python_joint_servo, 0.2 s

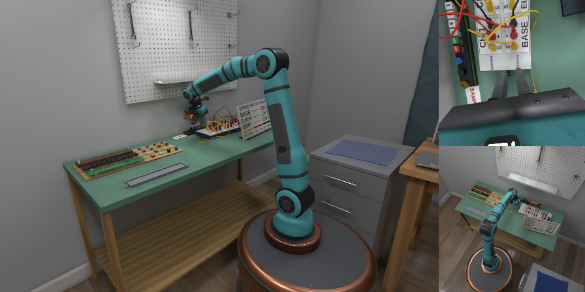R joints -2 11 101 -25 70 -88, 751 -63 850, 2 -39 -92, -99 -15 4, 19. Base. Camera -425 917 1252, 68 -65 -34, -69 -72 -2
arm.servo_j([-0.035, 0.187, 1.754, -0.430, 1.219, -1.536])
arm.gripper.move(0.019)
base.move(0.000, 0.000, 0.000)

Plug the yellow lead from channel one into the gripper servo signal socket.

arm.servo_j([0.012, 0.173, 1.748, -0.190, 1.252, -1.675])
